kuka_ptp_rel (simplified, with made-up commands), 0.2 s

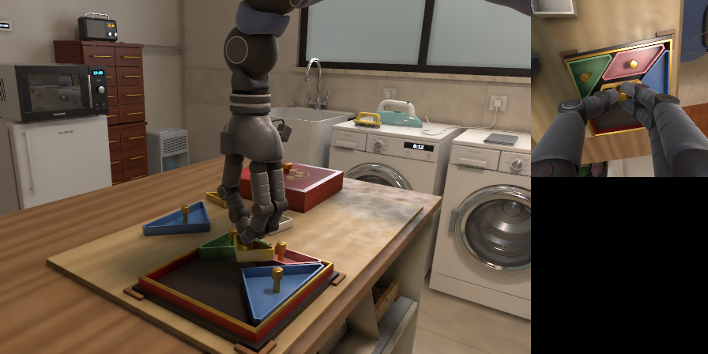R joints 114 13 -112 103 -69 20 18, 709 70 97, -2 1 -100, -95 32 2, 2, tips 0 -13 177, 15 11 178, -15 14 179. Torso joints 621. Camera 398 580 352, 47 -84 -28, -87 -49 3

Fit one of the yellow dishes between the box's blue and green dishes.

PTP_REL {A1 -0.20, A2 0.13, A3 -0.10, A4 0.43, A5 0.34, A6 -0.84, A7 -0.20}
GRIP(0.0)
